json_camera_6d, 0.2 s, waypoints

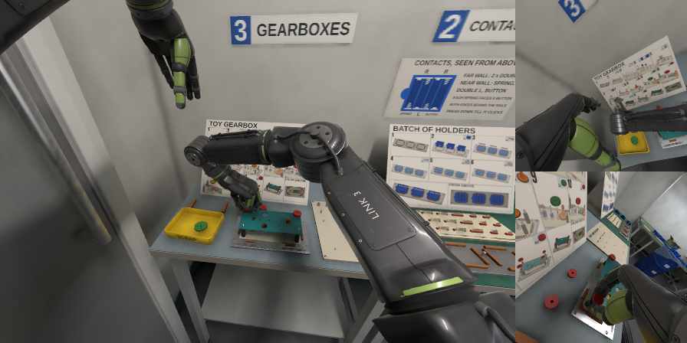R -35 112 578, 3 87 49, 100 2 -9, 17, tips 15 30 124, 24 62 126, 6 63 125, -10 43 56, -22 42 51. L -139 -149 372, 1 87 49, 10 49 -87, 96, tips 15 12 123, 21 -106 124, 4 -106 125, -13 -107 121, -28 -104 102. Base. Camera 445, 0 -87 -50
{"right": {"position": [-0.035, 0.112, 0.578], "rotation": [0.086, -0.495, 0.865, 0.996, 0.016, -0.090], "gripper": 0.017, "thumb": [0.015, 0.030, 0.124], "index": [0.024, 0.062, 0.126], "middle": [0.006, 0.063, 0.125], "ring": [-0.010, 0.043, 0.056], "little": [-0.022, 0.042, 0.051]}, "left": {"position": [-0.139, -0.149, 0.372], "rotation": [0.995, -0.053, 0.080, 0.095, 0.486, -0.869], "gripper": 0.096, "thumb": [0.015, 0.012, 0.123], "index": [0.021, -0.106, 0.124], "middle": [0.004, -0.106, 0.125], "ring": [-0.013, -0.107, 0.121], "little": [-0.028, -0.104, 0.102]}, "base": [0.000, 0.000, 0.000]}

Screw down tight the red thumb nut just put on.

{"right": {"position": [-0.034, 0.111, 0.578], "rotation": [-0.098, -0.489, 0.867, 0.995, -0.074, 0.070], "gripper": 0.019, "thumb": [0.015, 0.028, 0.124], "index": [0.024, 0.064, 0.126], "middle": [0.007, 0.065, 0.125], "ring": [-0.011, 0.043, 0.055], "little": [-0.022, 0.042, 0.051]}, "left": {"position": [-0.138, -0.149, 0.372], "rotation": [0.995, -0.052, 0.080, 0.095, 0.486, -0.869], "gripper": 0.096, "thumb": [0.015, 0.012, 0.123], "index": [0.021, -0.106, 0.124], "middle": [0.004, -0.106, 0.125], "ring": [-0.013, -0.106, 0.121], "little": [-0.028, -0.103, 0.103]}, "base": [0.000, 0.000, 0.000]}
